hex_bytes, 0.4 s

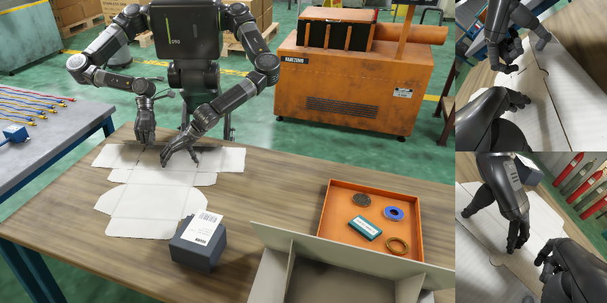R -312 727 1063, 1 100 -7, 8 -7 -99, 30, tips 13 17 107, 16 79 109, 6 44 74, -10 40 66, -22 39 59. L -205 763 1006, -4 100 -2, 100 4 2, 96, tips 15 12 123, 21 -106 124, 4 -106 125, -13 -107 122, -28 -104 102. Base. Camera 778, -2 59 81, 100 4 0

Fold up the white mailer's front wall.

7E181E82680580081CA918117E081180080080080080080080080080080080080080080080080080080014B8078117F5800800800800800800800800800800800800800800800
